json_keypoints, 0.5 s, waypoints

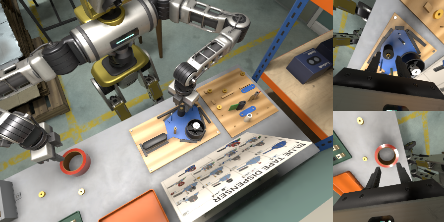R 264 -406 1005, 0 0 -100, -96 29 0, 44. L 366 65 940, 0 -1 -100, 97 23 -1, 42. Base. Camera 653 -209 1659, -38 26 -89, 61 79 -3
{"right": {"points": [264.2, -405.4, 1124.6, 295.0, -414.8, 1004.6, 233.6, -396.3, 1004.5]}, "left": {"points": [366.0, 66.3, 1060.3, 395.8, 71.7, 940.1, 335.5, 57.8, 940.5]}, "base": [0.0, 0.0, 0.000]}

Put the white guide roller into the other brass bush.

{"right": {"points": [264.1, -405.4, 1124.6, 294.9, -414.8, 1004.7, 233.6, -396.3, 1004.6]}, "left": {"points": [428.2, 129.0, 1117.5, 457.9, 134.5, 997.3, 397.5, 120.5, 997.7]}}
